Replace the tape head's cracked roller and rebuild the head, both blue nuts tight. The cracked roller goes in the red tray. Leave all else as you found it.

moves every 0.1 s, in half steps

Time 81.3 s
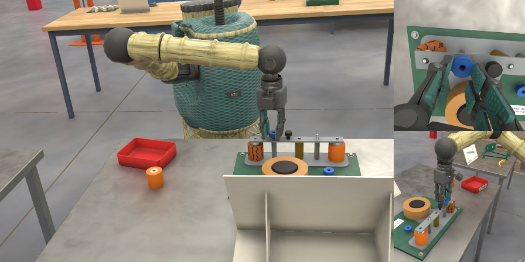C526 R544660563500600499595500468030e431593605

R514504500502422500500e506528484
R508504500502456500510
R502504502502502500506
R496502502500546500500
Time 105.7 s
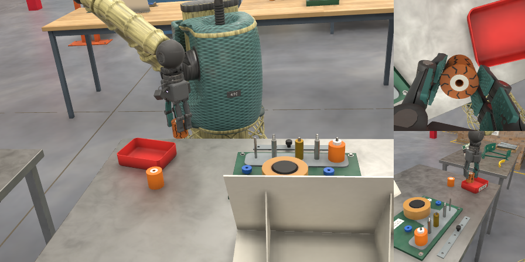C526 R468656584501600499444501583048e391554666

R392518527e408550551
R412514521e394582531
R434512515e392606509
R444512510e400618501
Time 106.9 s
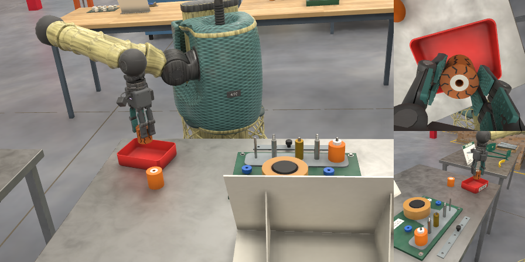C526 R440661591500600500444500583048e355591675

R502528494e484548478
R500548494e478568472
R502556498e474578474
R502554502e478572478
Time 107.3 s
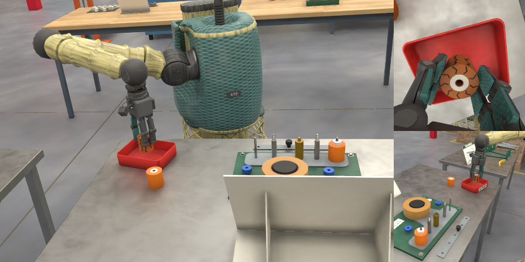C526 R440670590500600500444500583048e350604669

R502548502e484560484
R502532502e490542490
R502518500e492528494
R500506500
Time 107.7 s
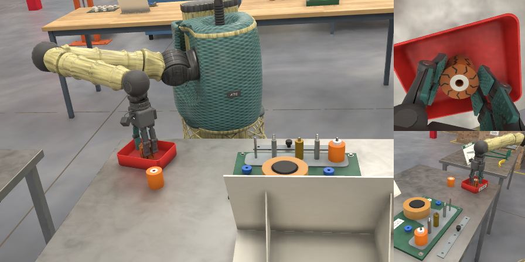C526 R440678590500600500444500583048e348614667

hold
hold
R502500502502500500514
hold
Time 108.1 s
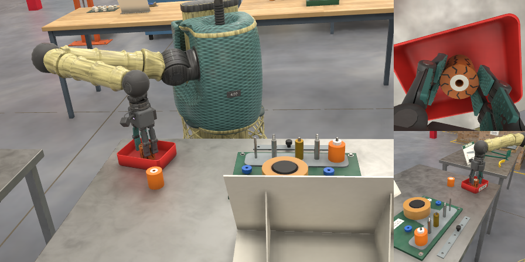C526 R440678590500600500444500583048e348614667

hold
R500500500
R500498500
R500484500
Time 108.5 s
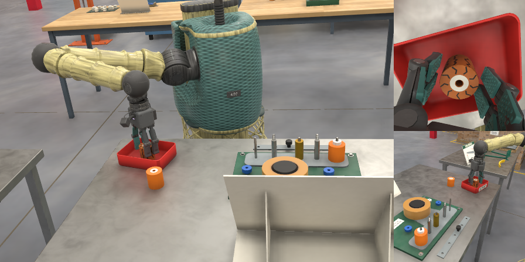C526 R440678590500600500444500583062e348614666

R502468498e498504500
R504456494e502506492
R508456482500500500503e510490486
R516462448e532456468
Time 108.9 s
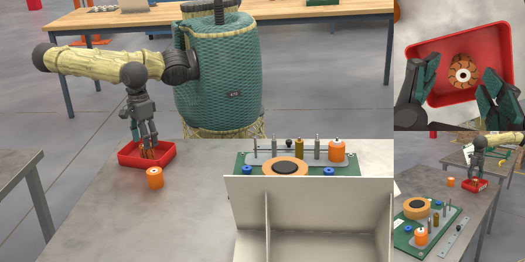C526 R441669587500600500444500583065e348613665

R523470416e552436448
R529478392e565432431
R531486384500500500504e571440425
R531490386e573454425
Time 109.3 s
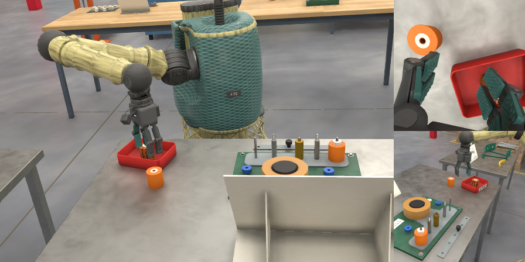C526 R447665564500600501444499583069e362600651

R527492396e567466435
R519496424e550480454
R514496452e530490472
R506498478
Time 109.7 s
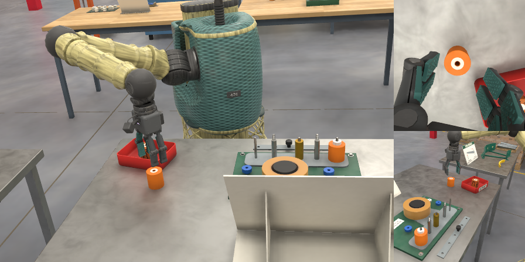C526 R451664549500600501444499583069e373594640

hold
hold
hold
hold
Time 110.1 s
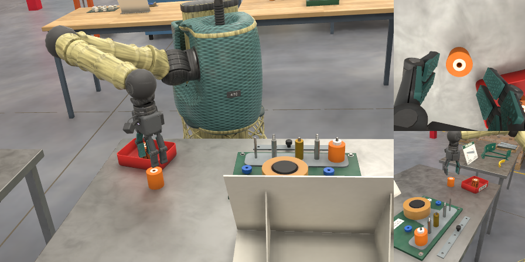C526 R451664549500600500444500583069e374594640

R500512498
R498526498498502500500
R498542498
R500550500e496518490
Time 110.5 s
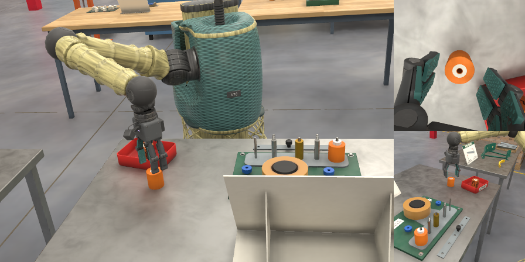C526 R450671548500600500445500584069e373596639

R500548500e496520490
R500540500e498514492
R500526502e500508496
R500514502500500500471e500506496
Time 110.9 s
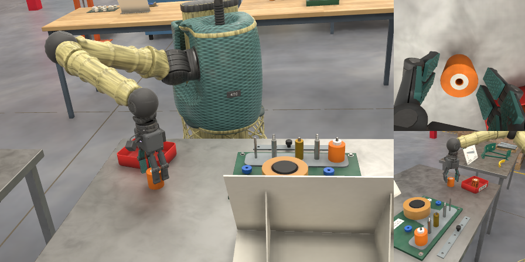C526 R450678548500600500445500583069e373599638

hold
R502500500
hold
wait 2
R502486500500500500490
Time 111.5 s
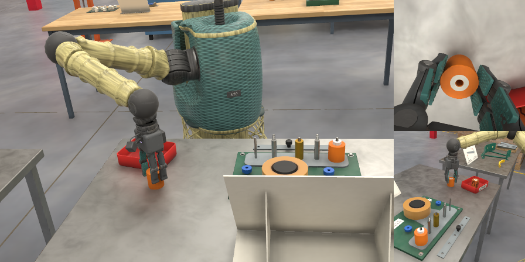C526 R450679548500600500445500583047e373599638

R506470502
R528454508
R556444516500498502500e526470492
R584446521500496502500e540464484
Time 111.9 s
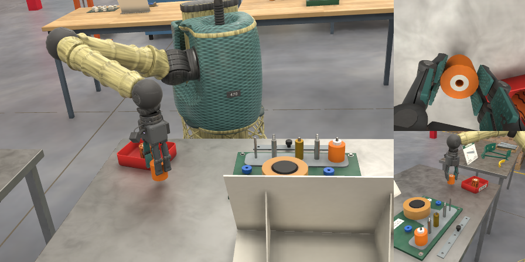C526 R456670550500600500444500583047e376595637

R602454527500496500500e552460478
R610464529e558458476
R612466529500496498500e562460474
R612472529e564462473
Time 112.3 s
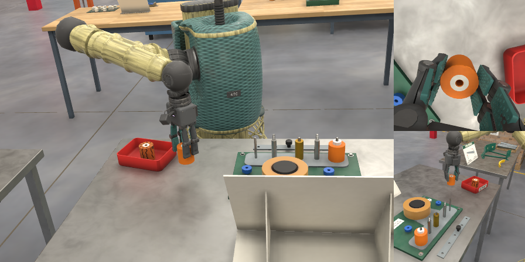C526 R479662556499600500442500582047e388586632

R614474531500496500500e570464473
R612476531500496500500e574466473
R612478529e574468475
R612478529500498498500e578468475
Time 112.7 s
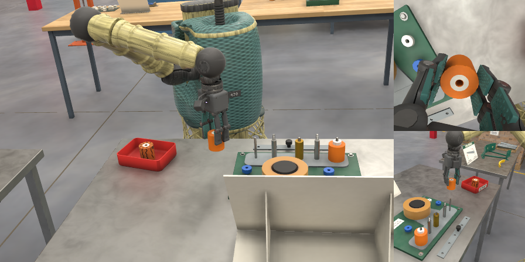C526 R503657562499600500440500580047e404578627

R612480529500496498500e580472477
R606482527500496498500e578476481
R594484525500496500500e570480483
R568488517e550486488
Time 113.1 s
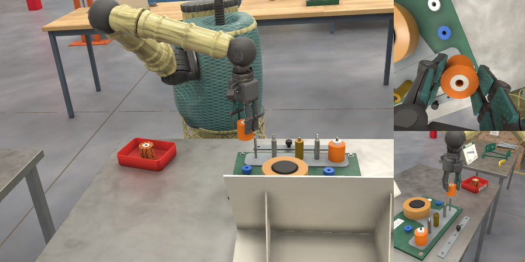C526 R525653568499600500438500578047e421572622

R542492512
R518496504500500498500
hold
hold
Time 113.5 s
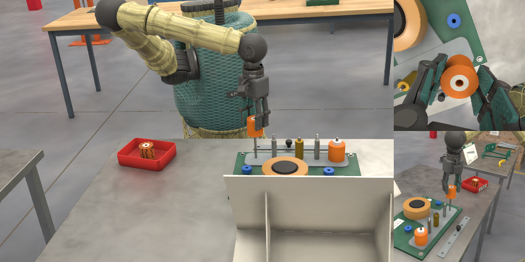C526 R531652570500600500438500578047e425571621

hold
R498504502
R498512500
R498516500
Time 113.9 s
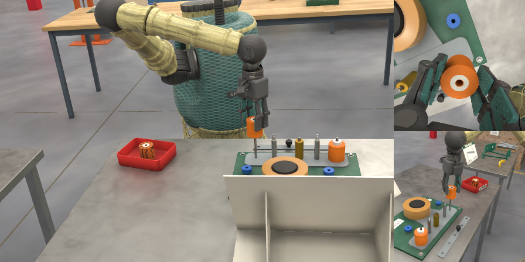C526 R531653570500600500438500578047e425571621

R500518500
R500520500
R500526500e498514490
R500534500
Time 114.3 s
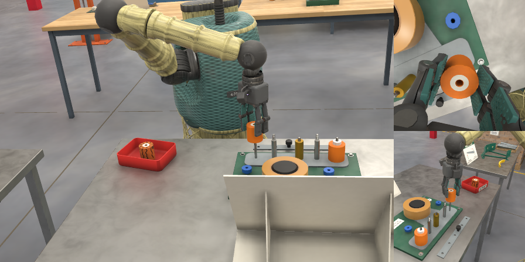C526 R531658570500600500438500578047e425573620

R500540500
R500544500
R500546500e502518486
R500544500
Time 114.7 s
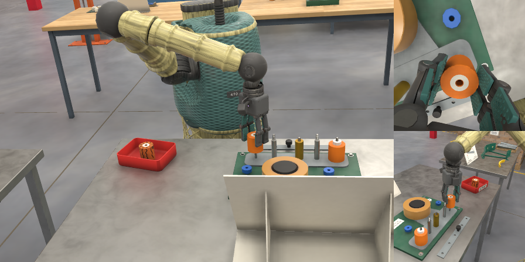C526 R531668569500600500438500578047e426576617

R500538500
R500526500
R500516500
R500508500
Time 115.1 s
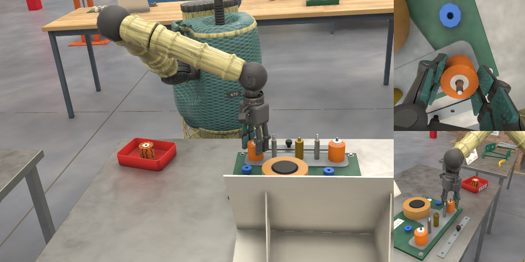C526 R531674569500600500438500578047e427578616

hold
hold
R500500500
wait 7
R500500500500500500515
hold
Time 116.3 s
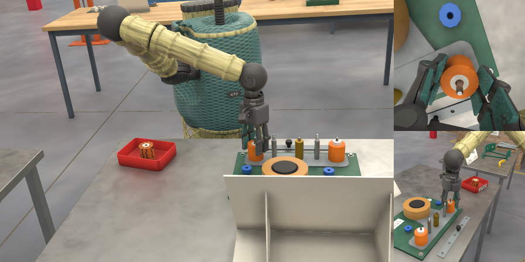C526 R531674569500600500438500578047e427578616

hold
hold
R502496502
R502484500
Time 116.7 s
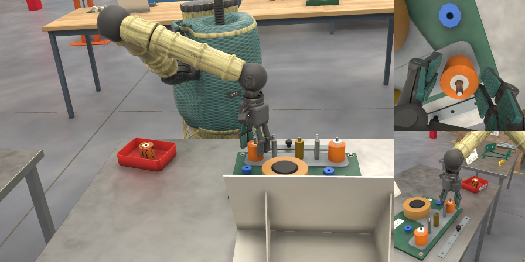C526 R531674569500600500438500578062e427577616

R500472500
R498462496500498500500
R494460488500492500494e490496506
R486470460500482500500e486514494
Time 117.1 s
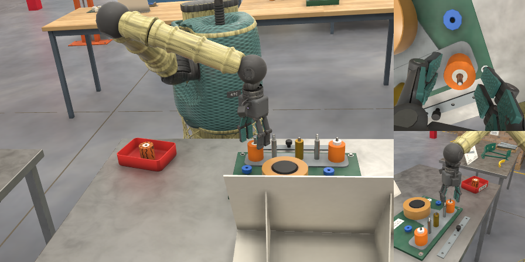C526 R530667568500600500436500577061e426575617

R473486432500470500488e486532482
R463500408500458500500e486544474
R459508398500452500494e490550470
R461512402500452500500e496548470
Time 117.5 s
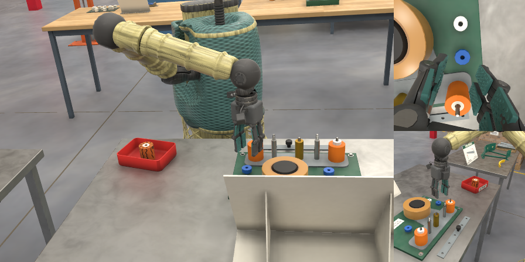C526 R523666550500600500417500556042e423584612

R465512412500454500500e500544474
R476510438498466502497e502530482
R486506464498478502500
R496500486498490500500
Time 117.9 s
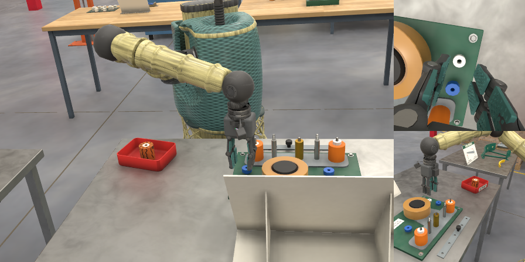C526 R517668536500600501405500532039e423591608

hold
hold
R502502500
R502512500
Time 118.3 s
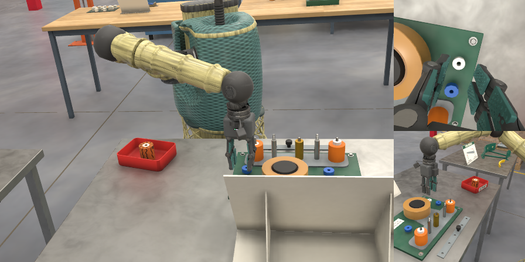C526 R517668535500600500405500531040e423591608

R502524500
R500544500
R500556500e500524486
R502552500e500524488
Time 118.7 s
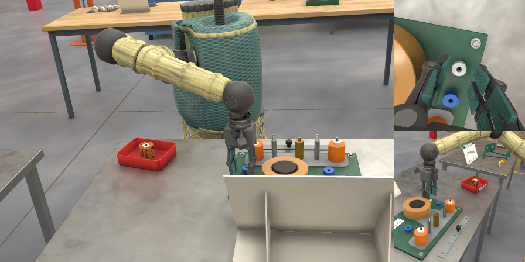C526 R517676535500600500405500531040e423595606

R502538500500498500500e500516492
R500522502e500510494
R500512502500500500477
hold
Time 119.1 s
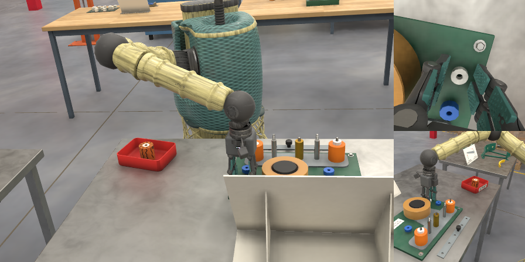C526 R517682535500600500405500531040e423597605

hold
hold
hold
hold
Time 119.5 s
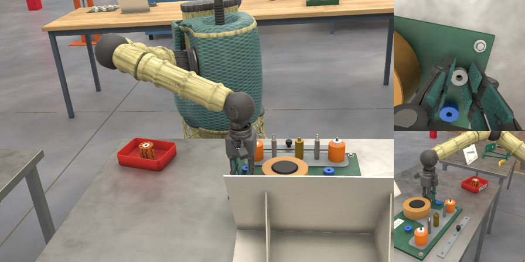C526 R517683535500600500405500531023e423597605

R502488500
R502474504500500500490
R508458522
R516448542500498500500e494472518
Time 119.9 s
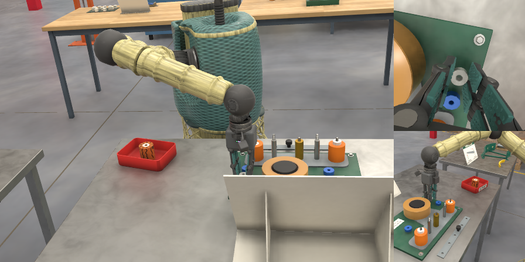C526 R518676538500600500405500531022e423594606

R527440562e492466522
R533440578500496500500e494460524
R535440588e496458526
R537444592502496500500e498460526
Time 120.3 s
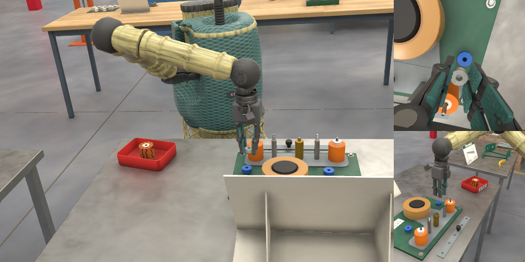C526 R525664555500600499404500528022e421586612

R533456584502496500500e502466522
R531468572502496500500e504472518
R522486552e504484510
R512502530502498500500e502496502
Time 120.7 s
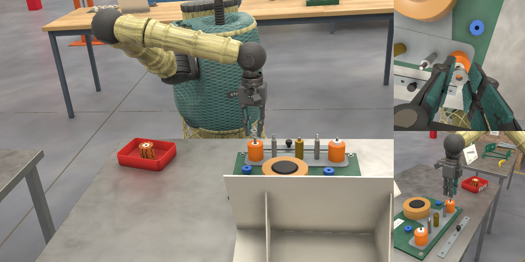C526 R530658569500600499403500526022e422580616

R504506510
hold
hold
R502508502
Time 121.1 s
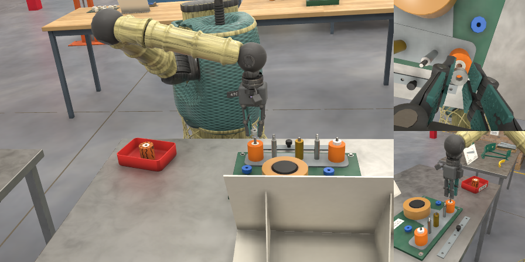C526 R531659570500600500403500525022e422580616

R500516502
R500518500
R500518500
R502520500
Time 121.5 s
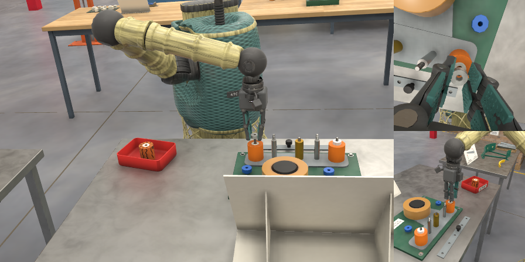C526 R531663570500600500403500525022e422581615

R502520500
R500520500e500512492
R500518500e498512492
R500514502e500508496
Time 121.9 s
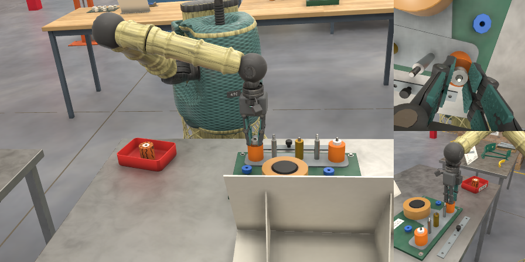C526 R531667569500600500403500525022e422582614

R502508502e502502498
Re502502498
R502502500
hold
hold
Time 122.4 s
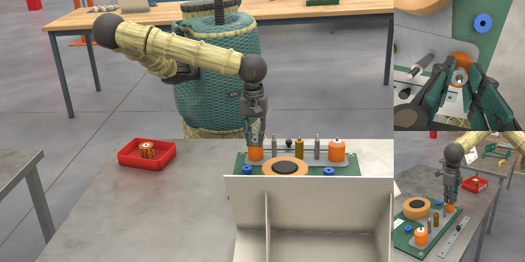C526 R531668570500600500403500525022e422583613

R500500500
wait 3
R502500500500500500513
hold
hold
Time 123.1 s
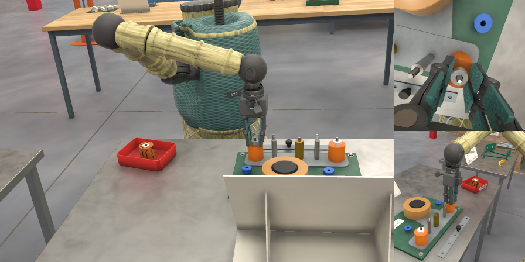C526 R531668569500600500403500525034e422583613

hold
R500494502
R500484502
R506470504
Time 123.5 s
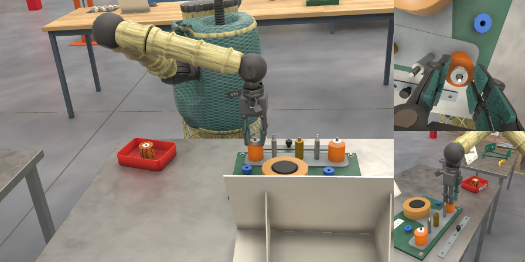C526 R531666570500600500403500525036e422582614

R518454512e512482508
R538450524500498502500e526478506
R564462539500496500500e548474502
R584482551500496500500e564476497
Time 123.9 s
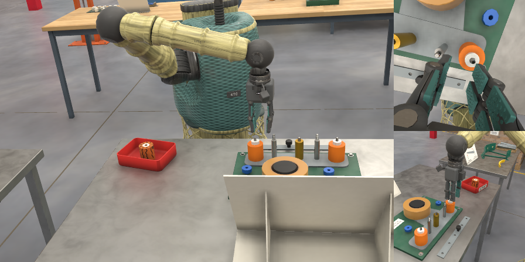C526 R539657575500600500403500524036e428577615

R594502557500496500500e576480493
R588520555500496500500e576490489
R574538547500496500500e566500485
R552546534500496500500e550510484
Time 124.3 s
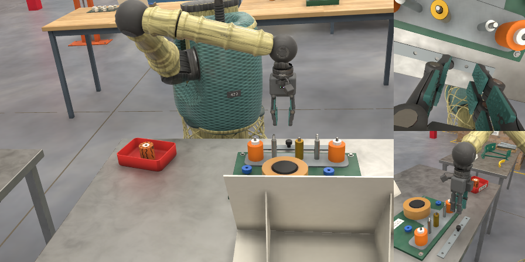C526 R557661586499600500402499521036e444575613

R528542518
R510530506500498498500
R502512502
hold
